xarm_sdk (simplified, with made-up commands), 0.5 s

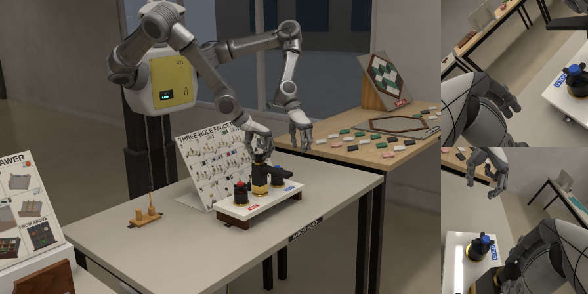R 663 -37 206, 0 1 -100, 58 82 1, 19, tips 15 30 134, 26 66 135, 7 65 135, -11 47 60. L 640 216 172, 0 -1 -100, -97 26 0, 46, tips 14 -20 134, 26 -82 136, 7 -82 135, -11 -44 71. Base. Camera 1693 -1120 717, -72 63 -30, 67 74 -6
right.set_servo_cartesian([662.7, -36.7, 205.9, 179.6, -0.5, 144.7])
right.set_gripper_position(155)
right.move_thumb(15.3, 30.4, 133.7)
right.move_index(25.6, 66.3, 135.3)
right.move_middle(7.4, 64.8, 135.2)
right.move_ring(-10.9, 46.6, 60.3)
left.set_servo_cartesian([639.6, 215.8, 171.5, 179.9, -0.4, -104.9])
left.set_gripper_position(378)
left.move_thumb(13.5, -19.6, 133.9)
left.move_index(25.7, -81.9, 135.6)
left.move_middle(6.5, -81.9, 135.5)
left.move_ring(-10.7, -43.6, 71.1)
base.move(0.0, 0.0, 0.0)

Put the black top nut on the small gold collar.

right.set_servo_cartesian([662.8, -38.7, 204.8, 180.3, -0.1, 143.7])
right.set_gripper_position(0)
right.move_thumb(18.6, 62.1, 121.4)
right.move_index(22.8, 49.1, 128.8)
right.move_middle(4.8, 49.6, 127.1)
right.move_ring(-10.9, 46.7, 60.3)
left.set_servo_cartesian([639.9, 214.5, 171.9, 179.9, -0.4, -104.9])
left.set_gripper_position(382)
left.move_thumb(13.9, -19.1, 133.9)
left.move_index(25.7, -81.6, 135.5)
left.move_middle(6.5, -81.8, 135.5)
left.move_ring(-10.8, -43.6, 71.2)
